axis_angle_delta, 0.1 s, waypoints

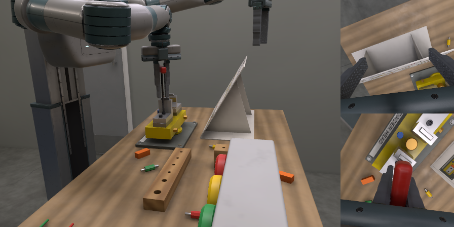R 427 -31 176, 0 0 -100, 76 65 0, 17. L 706 219 339, 0 0 -100, 0 -100 0, 128. Base. Camera 915 -899 387, -45 85 -27, 89 46 -4

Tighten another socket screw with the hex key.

right position: 0.0 0.0 0.0; rotation: 0.04 0.19 0.98 0.3; gripper: 0.0
left position: 0.0 0.0 0.0; rotation: 0.62 -0.72 0.31 0.1
base: 0.0 0.0 0.0
